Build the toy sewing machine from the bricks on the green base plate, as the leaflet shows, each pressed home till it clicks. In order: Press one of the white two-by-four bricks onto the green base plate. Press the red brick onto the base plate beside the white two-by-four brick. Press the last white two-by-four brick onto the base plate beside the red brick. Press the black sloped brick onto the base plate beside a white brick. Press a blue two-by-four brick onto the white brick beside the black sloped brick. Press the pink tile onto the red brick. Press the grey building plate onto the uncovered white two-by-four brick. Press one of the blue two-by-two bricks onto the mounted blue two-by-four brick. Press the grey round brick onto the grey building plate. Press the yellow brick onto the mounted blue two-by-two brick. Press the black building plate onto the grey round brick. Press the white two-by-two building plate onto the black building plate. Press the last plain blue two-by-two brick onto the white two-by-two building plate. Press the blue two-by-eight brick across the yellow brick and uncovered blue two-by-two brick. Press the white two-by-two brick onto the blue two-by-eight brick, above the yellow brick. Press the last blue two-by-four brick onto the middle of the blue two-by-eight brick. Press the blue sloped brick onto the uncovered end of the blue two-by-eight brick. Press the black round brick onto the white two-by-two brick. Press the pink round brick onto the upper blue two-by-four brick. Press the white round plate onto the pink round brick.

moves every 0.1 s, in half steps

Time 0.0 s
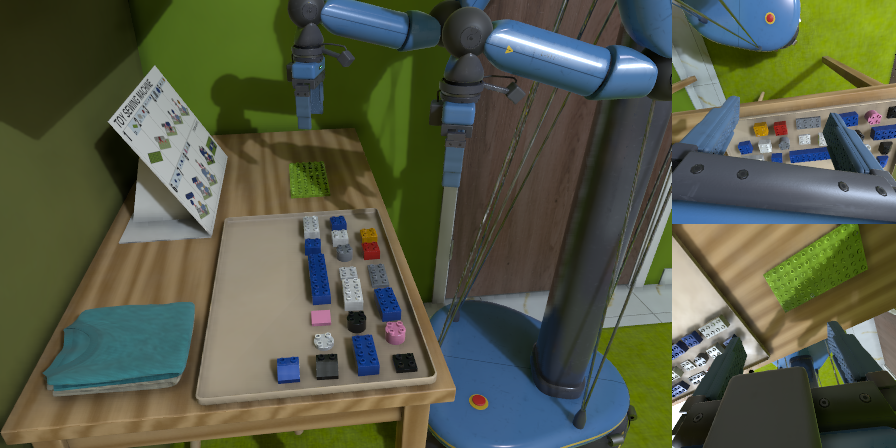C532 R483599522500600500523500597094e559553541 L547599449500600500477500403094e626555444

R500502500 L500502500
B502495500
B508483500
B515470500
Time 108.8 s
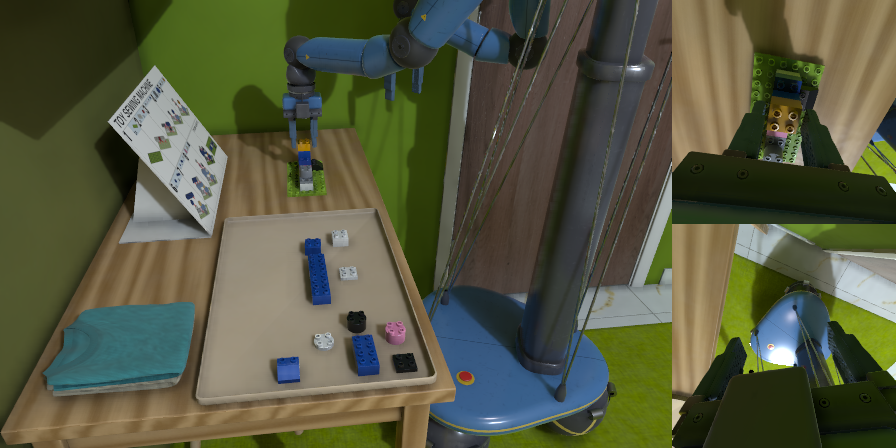C532 R544609598500600499579500562094e614573566 L476626554500600499600500507042e536555503

L509468465
L518480434
L523492412
L525500402
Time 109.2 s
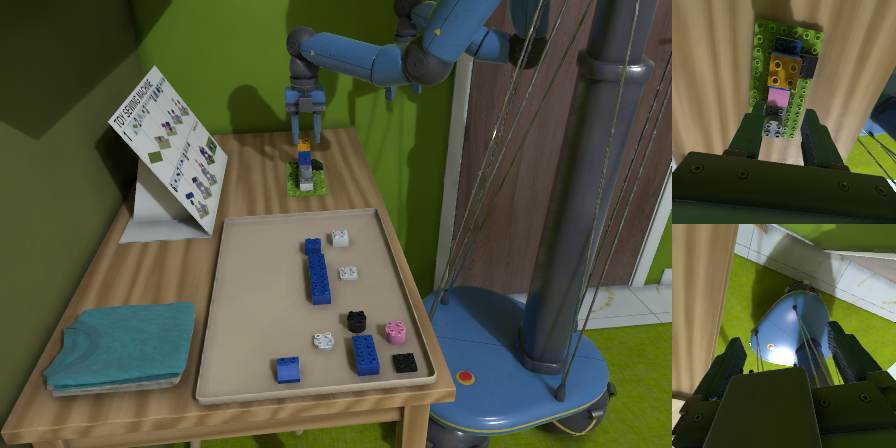C532 R544609598500600499579500562094e614573566 L479621542499600500600501508042e543563493

L525504397
L525504397
L527504398
L527506398
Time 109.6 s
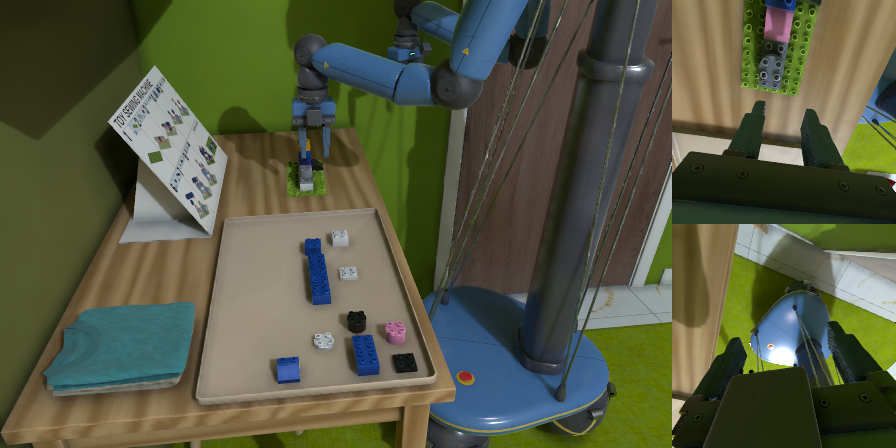C532 R544609598500600499579500562094e614573566 L485621519499600500600501508042e554570480

L527508398
L527510398
L526510400
L524510399
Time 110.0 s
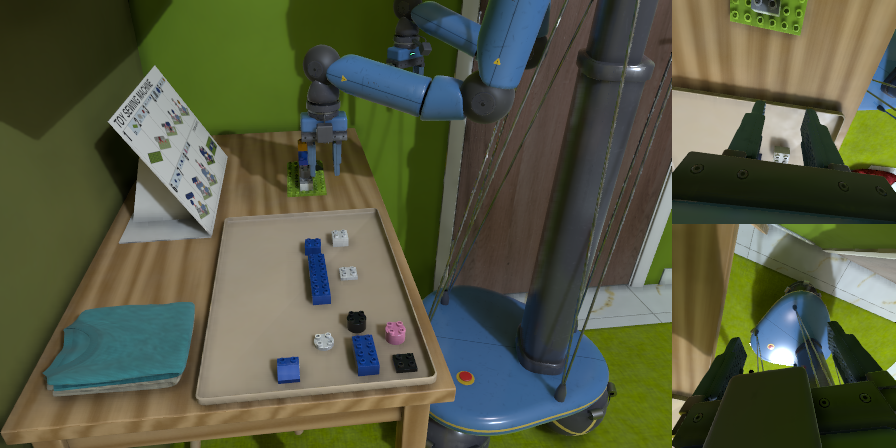C532 R544609598500600499579500562094e614573566 L491622497499600500600501508042e566573471

L525510397
L525510397
L526510400
L526510400
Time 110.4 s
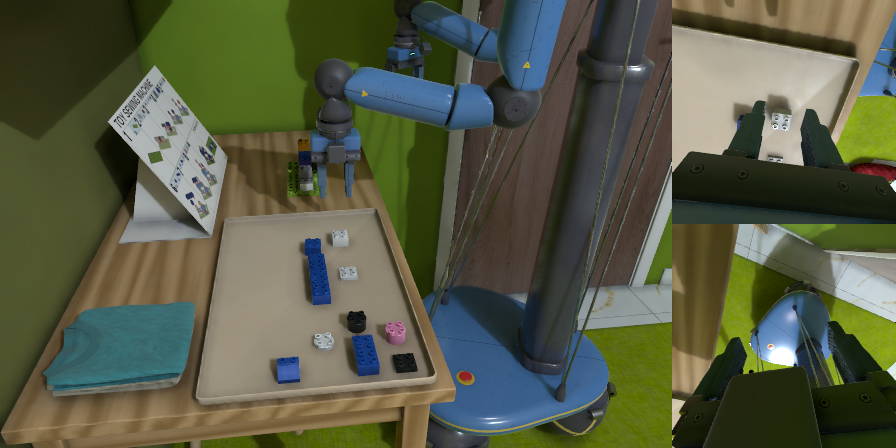C532 R544609598500600499579500562094e614573566 L497624475500600500600500507042e576574467

L524510399
L525510397
L525510397
L525510397
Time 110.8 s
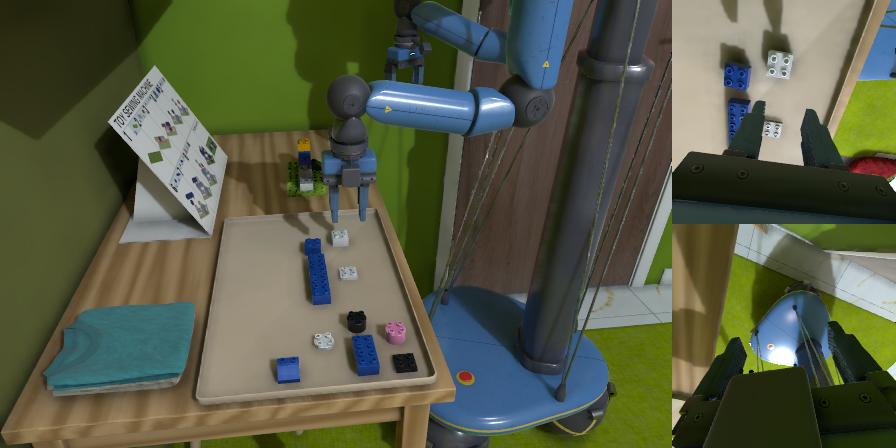C532 R544609598500600499579500562094e614573566 L502625453499600500600501507042e581574468

L525512397
L524512399
L522510398
L523508397
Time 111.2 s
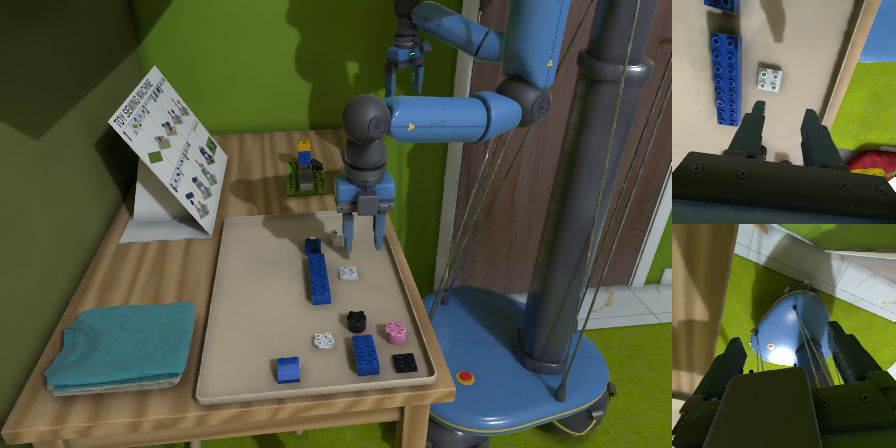C532 R544609598500600499579500562094e614573566 L508627431499600500600501508042e579574468

L523510397
L524510395
L524510395
L523510397
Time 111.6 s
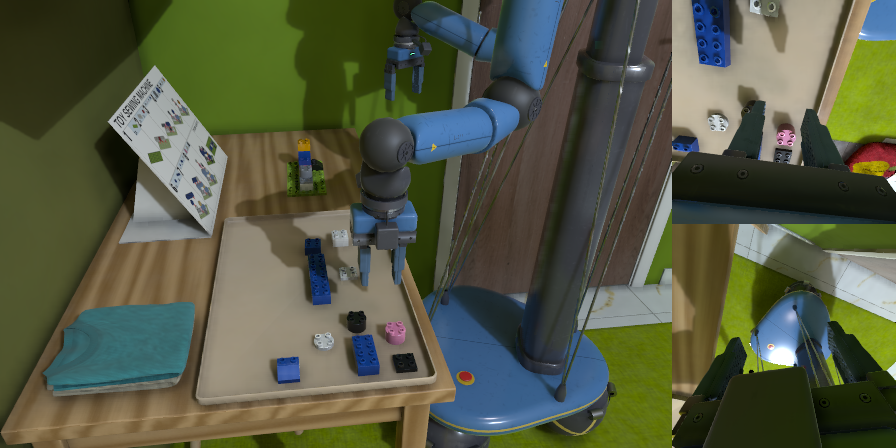C532 R544609598500600499579500562094e614573566 L514628408499600500600501507042e573573463

L523508397
L523508401
L520512415
L514516432
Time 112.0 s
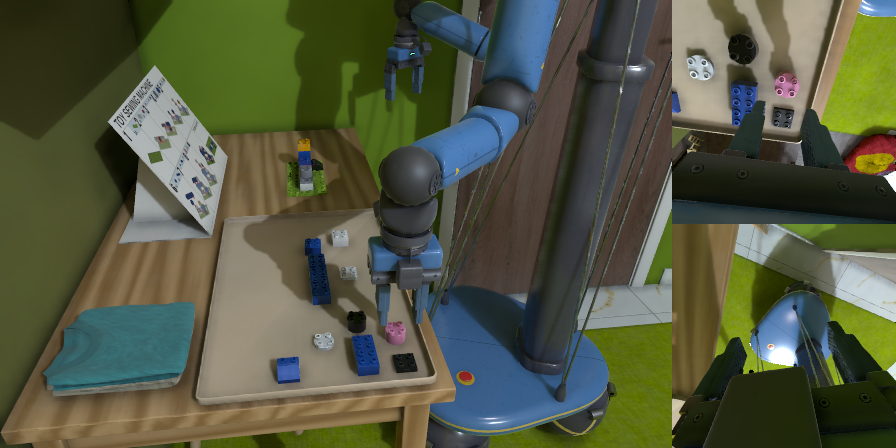C532 R544609598500600499579500562094e614573566 L519630388499600500600501508042e567572452

L508518456
L504516476
L502510490
hold
